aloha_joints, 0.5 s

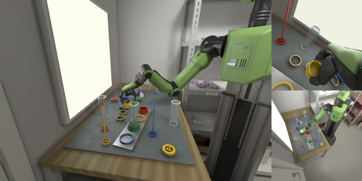R joints 19 25 110 -100 40, 527 -348 97, 0 -2 -100, 74 -67 1, 48, tips 15 14 124, 23 77 126, 6 77 125, -10 42 56. Torso joints 701. Base. Camera 802 302 412, -43 -85 -32, -89 45 0
[0.332, 0.440, 1.915, -1.750, 0.692, 0.50, 0.015, 0.014, 0.124, 0.023, 0.077, 0.126, 0.006, 0.077, 0.125, -0.010, 0.042, 0.056, 0.701, 0.000, 0.000, 0.000]

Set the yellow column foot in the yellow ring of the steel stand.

[0.192, 0.284, 2.071, -1.685, 0.483, 0.35, 0.016, 0.032, 0.121, 0.023, 0.068, 0.124, 0.006, 0.067, 0.123, -0.010, 0.041, 0.056, 0.701, 0.000, 0.000, 0.000]
